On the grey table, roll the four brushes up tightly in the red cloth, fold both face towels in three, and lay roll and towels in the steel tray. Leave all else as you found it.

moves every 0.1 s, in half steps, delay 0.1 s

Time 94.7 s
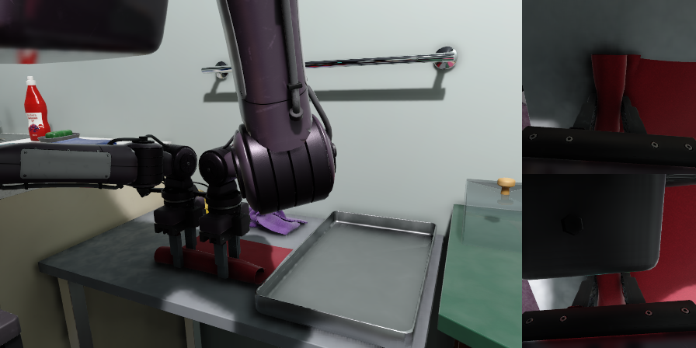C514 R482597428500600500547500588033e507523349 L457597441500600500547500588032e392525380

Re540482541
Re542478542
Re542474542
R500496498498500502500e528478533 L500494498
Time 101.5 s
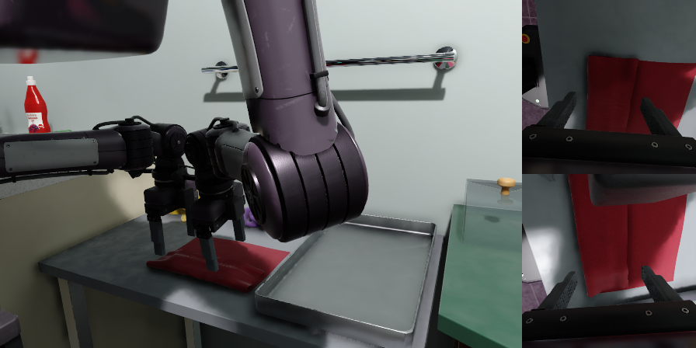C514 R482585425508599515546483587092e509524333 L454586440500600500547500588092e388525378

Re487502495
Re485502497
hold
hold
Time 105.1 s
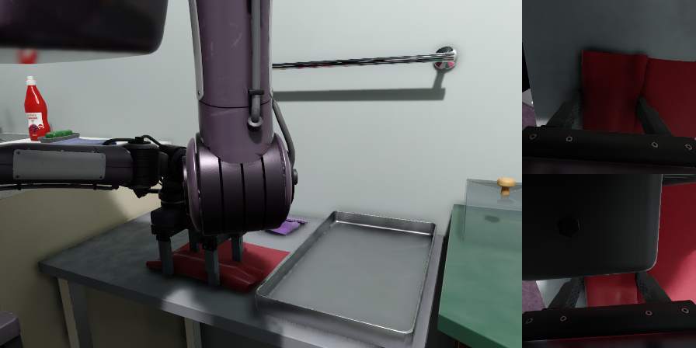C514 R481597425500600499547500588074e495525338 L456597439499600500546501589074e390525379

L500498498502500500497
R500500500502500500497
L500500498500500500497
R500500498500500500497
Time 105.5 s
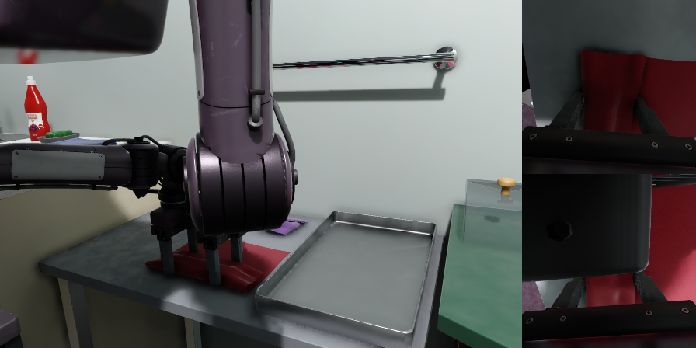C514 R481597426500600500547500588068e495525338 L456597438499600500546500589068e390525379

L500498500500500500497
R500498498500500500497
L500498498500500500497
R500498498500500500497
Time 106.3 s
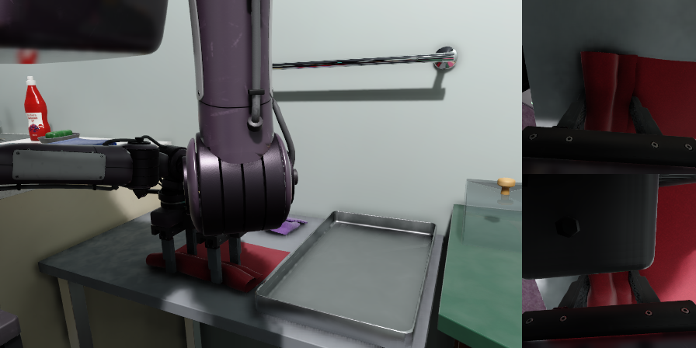C514 R481597425500600499547500588056e495525338 L456597439499600500546500589056e390525379

L500498498500500500497
R500498498500500500497
L500500498500500500497
hold
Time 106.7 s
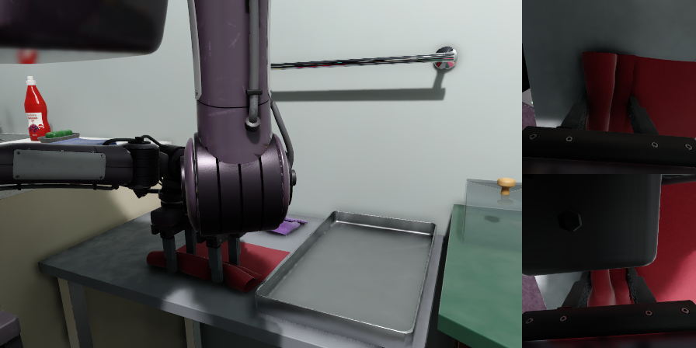C514 R481596425500600499547501588050e495525337 L456597439499600500546501589050e391525379

hold
hold
hold
R500502500502498500497 L500500498502502500497
R500502502502498498500
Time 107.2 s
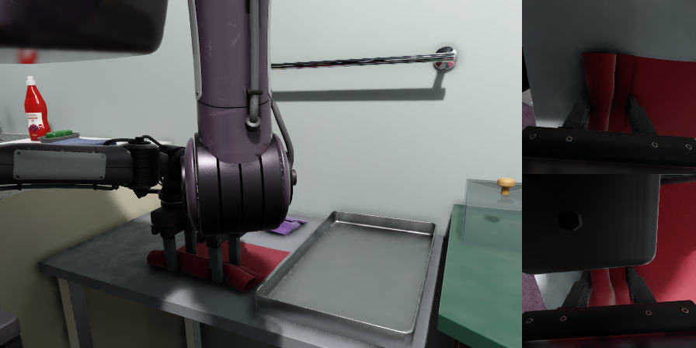C514 R481597425500600500547501588050e495525338 L456597439499600500546500589047e391525379

L502500498500502498497
R502500500 L502500500500500498500
R502500498500500500497 L500500498500500500497
hold
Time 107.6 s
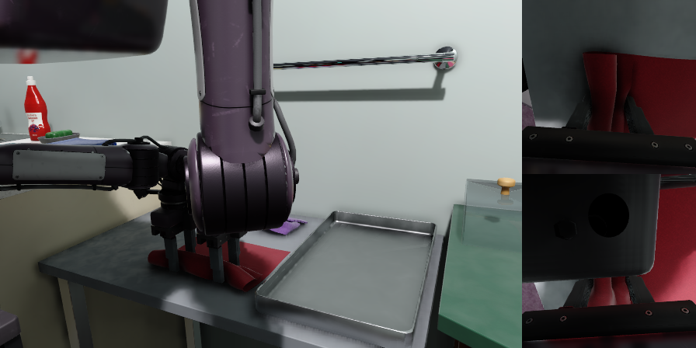C514 R481597426501600500547500588047e495525338 L456597439500600500547500588044e391525379

R500498498500500500497 L500498500500500500497
hold
R500500500502500500497 L500500498502500500497
L500500498
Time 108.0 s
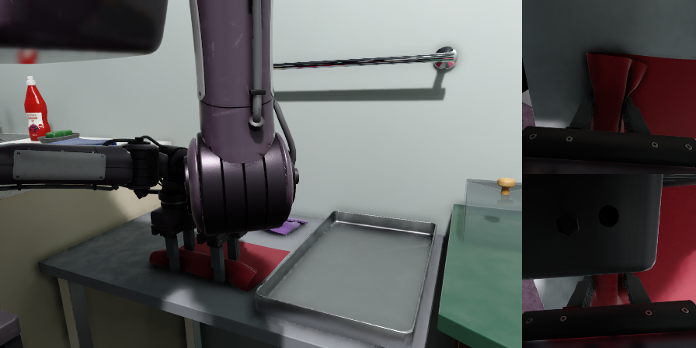C514 R481597426501600500547500588038e495525338 L456597439500600500547500588035e391525379

R500498498500500500497 L500498498500500500497
R500498498
R500500500500500500497
hold
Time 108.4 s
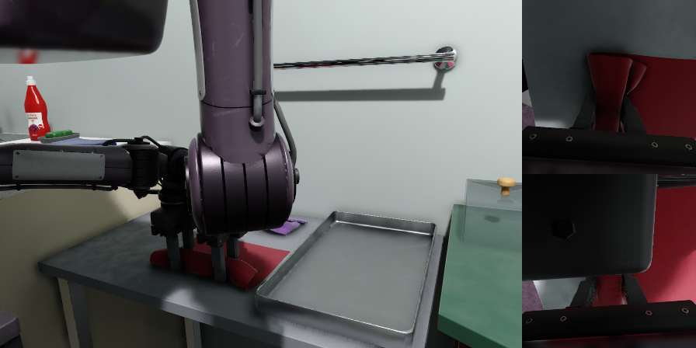C514 R481597426501600500547499588033e495525338 L456597439500600500547500588033e390525379

hold
hold
R499498496500500502515 L500498500500500500515
hold
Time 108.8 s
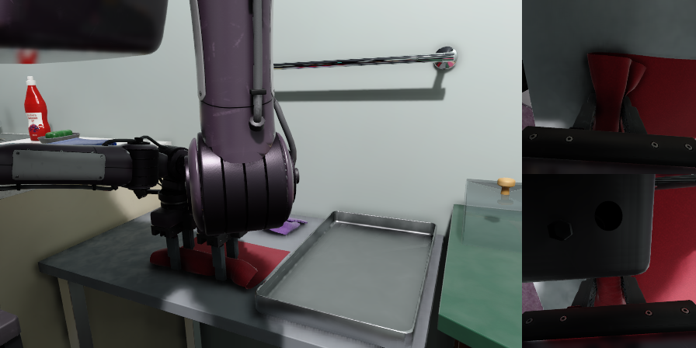C514 R481597426501600500546499589033e495525338 L456597439500600500547500588033e390525379

hold
hold
R500498498
hold
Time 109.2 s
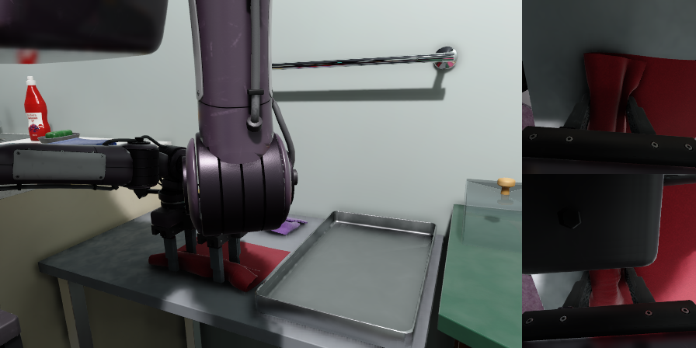C514 R481597426500600500547500589048e495525338 L457597439500600500547500588048e391525379

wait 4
R500496498 L500496498
R500492498 L500490498
R500486498 L500484498
R500480498 L500480500
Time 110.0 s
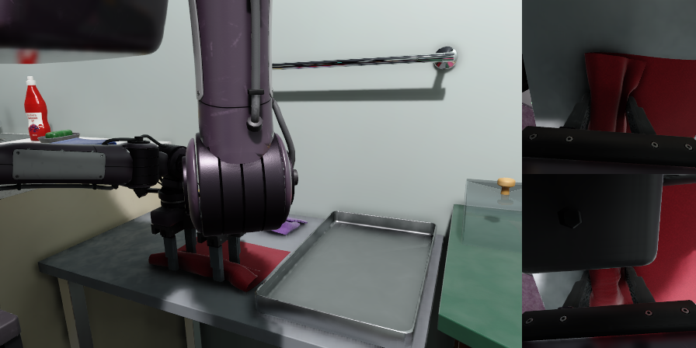C514 R481596426500600500547500589048e495525337 L456596439500600500547500588048e390525379

R500474498 L500476498
R500472498 L500472498
R500470498 L500468498
R504468499 L502468502
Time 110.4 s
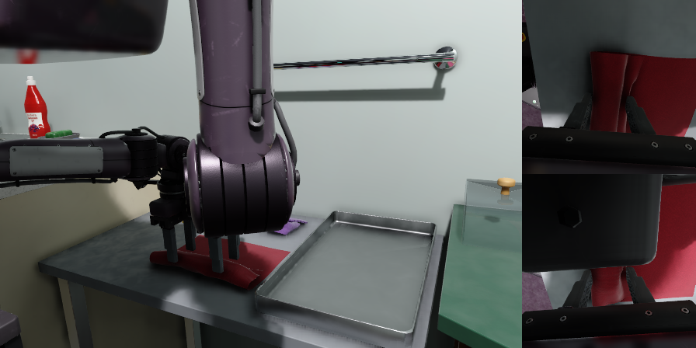C514 R481591426500600500547500588048e495525337 L456591439500600500547500588048e389525379

R520474508 L509474512
R536480515 L514480526
R543482519 L517484531
R545484517 L519484533
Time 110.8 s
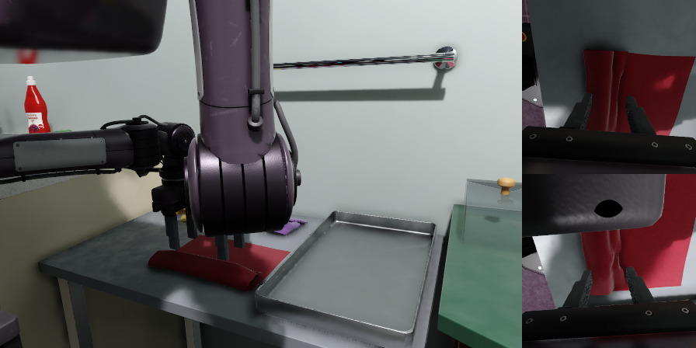C514 R485585427500600500547500588048e496525337 L458585442500600500547500588048e391525381

R545484517 L517484531
R540484516 L514484528
R523490509 L510490516
hold
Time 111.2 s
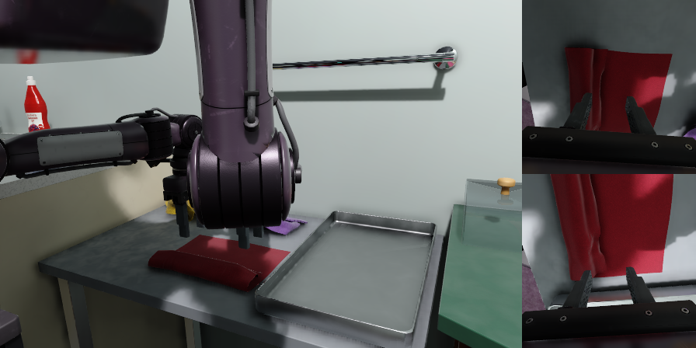C514 R495582432500600500546500589048e496525341 L462582449500600500547500588048e396525386

R500500498500502500500 L500498498
hold
R497498497500500500528 L497500497500498500528
R480500492 L490500484
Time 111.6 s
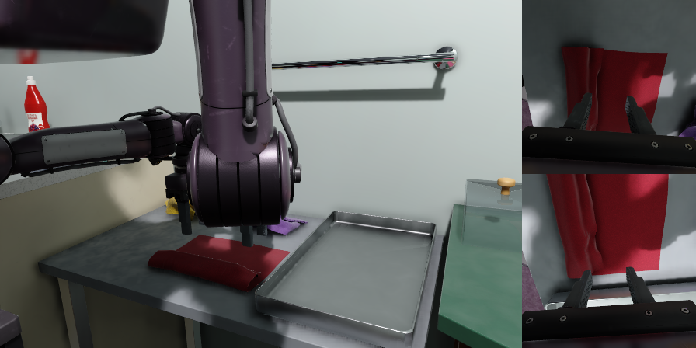C514 R495582432500600500547500588048e496525341 L462582450500600500547500588048e397525387

R460502486 L483502471
R453504482 L481504467
R457504483 L483504469
R464508487 L486506472
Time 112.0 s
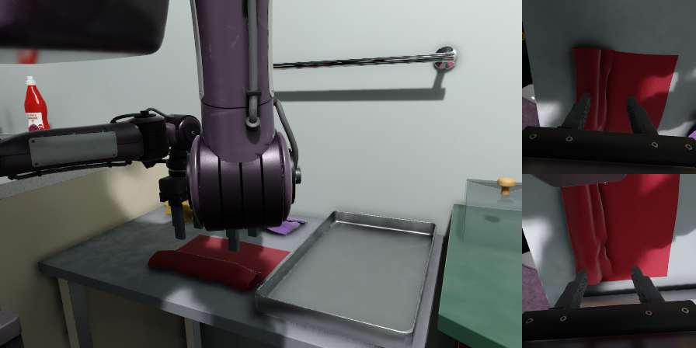C514 R489583430500600500547500588071e496525339 L460582445500600500546500589059e393525383

R473510489 L489510478
R481512488 L492512483
R486512491500500498500 L493512487
R492516492 L495516489
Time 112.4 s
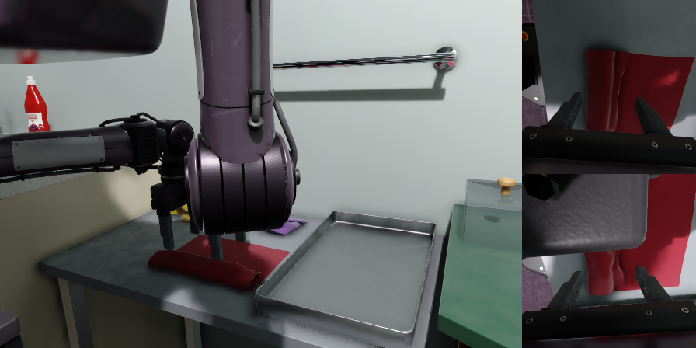C514 R482585427500600500547500588076e495525338 L457585440500600500546500589076e390525380

R497520495 L496520493
R497524495 L499522494
R497524497 L499524496
R499522496 L500522498
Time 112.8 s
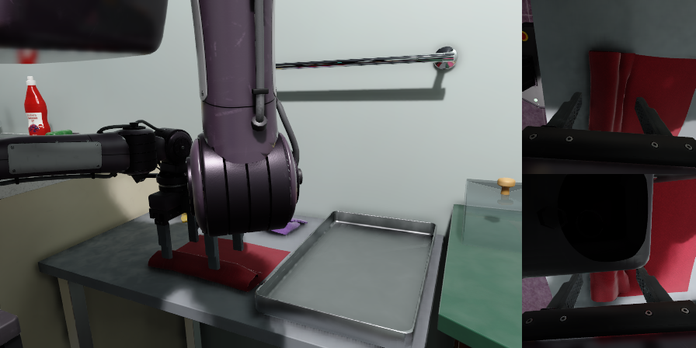C514 R481589426501600500547500588076e496525337 L456588439500600500546500589076e389525379

R500518498 L500520498
R500518498 L500518498
R500518498 L500518498
R500514500 L500516500
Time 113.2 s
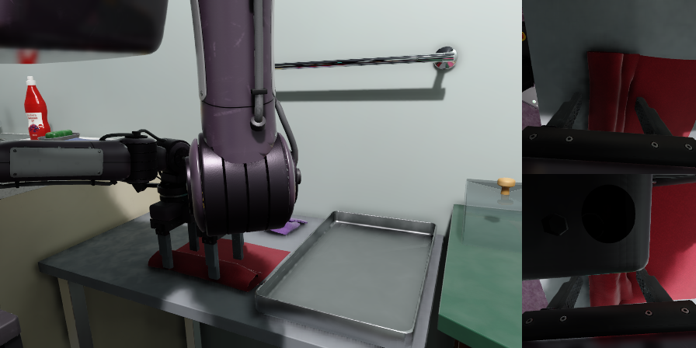C514 R481593426501600500547500588076e496525338 L456593439500600500546500589076e390525379

R500512500 L500512500
Re488500503 L500506498
R500502498
hold
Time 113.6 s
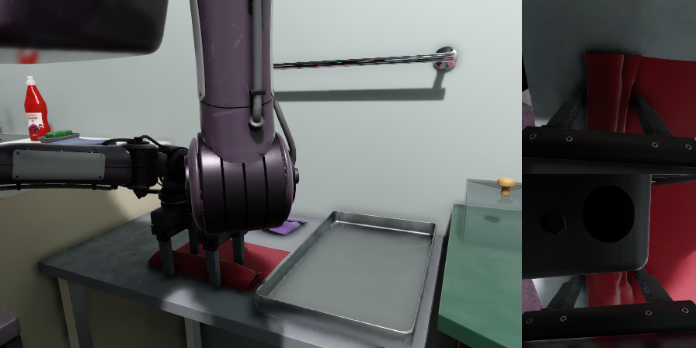C514 R481597426501600500547500588076e495525338 L456597439500600500546500589076e390525379

hold
R501498496500502502497 L500500498500500502497
R499498494 L497500497
R497500495 L497500497500502500500
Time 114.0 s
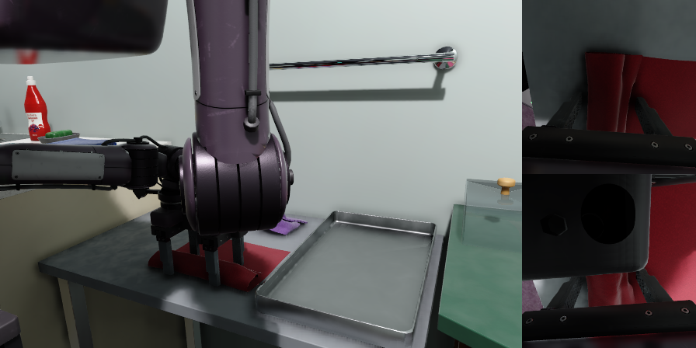C514 R481597426500600500547500588076e494525338 L456597439500600500546500589076e390525379

R497500495 L499500494500502500497
R499498494 L499498494500500500500
R499498494 L499498494500500500497
R499498494 L499498494
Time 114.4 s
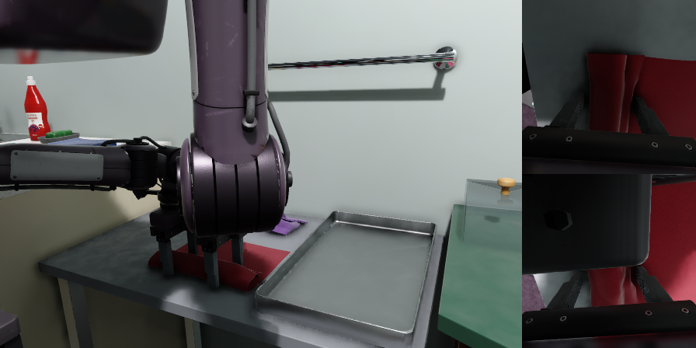C514 R481597425500600500548500588076e494526337 L456597438499600500547500588071e390525379

R497498495 L499498494500500500497
R497498495 L497498495
R499500494500500500497 L497500495500500500497
R499500494 L497500495
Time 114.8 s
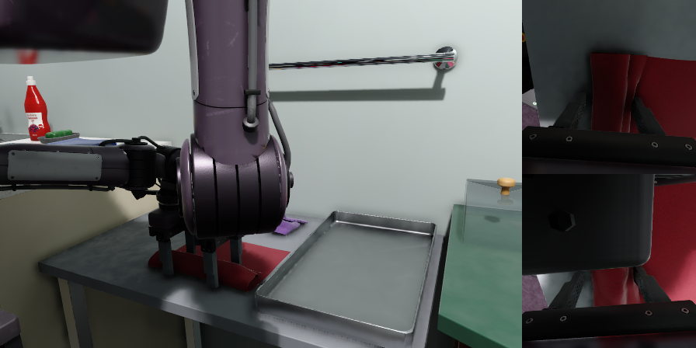C514 R480597424500600500548500588073e494526336 L455597437499600500547500588065e389525378

R499500494500500500497 L499500494500500500497
R497498495 L499498494
R497498495500500500497 L496498493500500500497
R499500494
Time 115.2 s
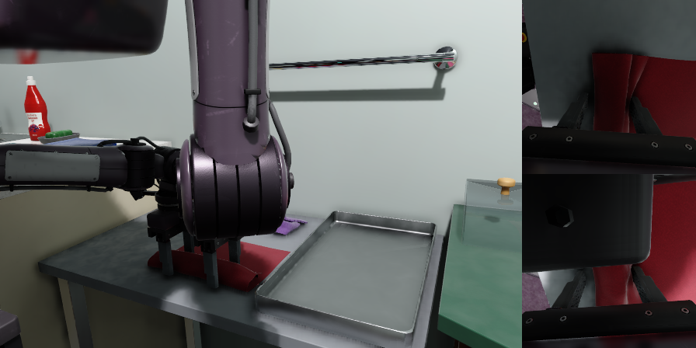C514 R480597423500600500548500588067e494526335 L455597436499600500547500588059e388525378

R499500494500500500497 L499500494500500500497
R497498495 L499498494
R497498495500500500497 L497498495500500500497
R499500494 L497498495
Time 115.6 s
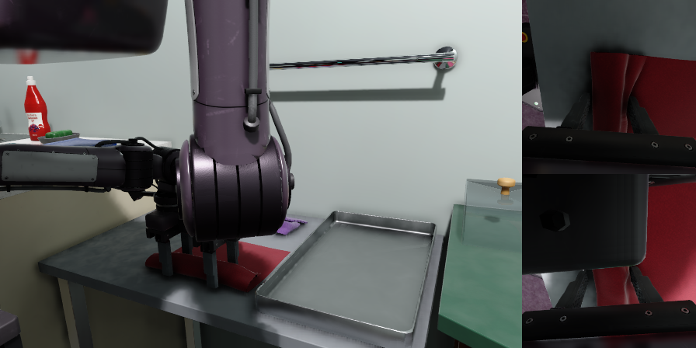C514 R479597422500600500548500588061e494526335 L455597435499600500547501588053e388525377

R499500494500500500497 L497500495502500500497
R497498495
R497498497500500500497 L499498496500500500497
R499498496 L499498496
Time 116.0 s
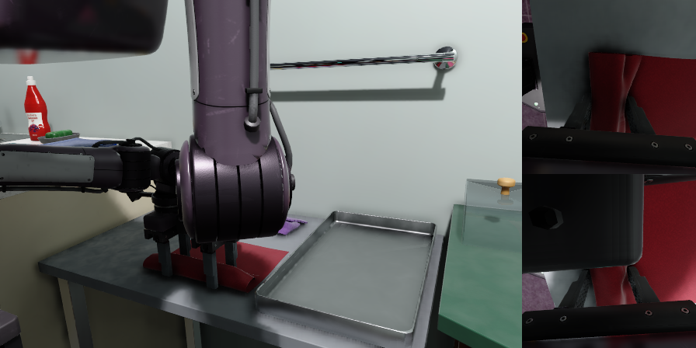C514 R479597421500600500548501588055e494526334 L454597434500600500547500588047e387525377

R499498496500500500497 L497500497500500500497
L497500497
R499500496502500500497 L499498496500500500497
R499500496 L499498494
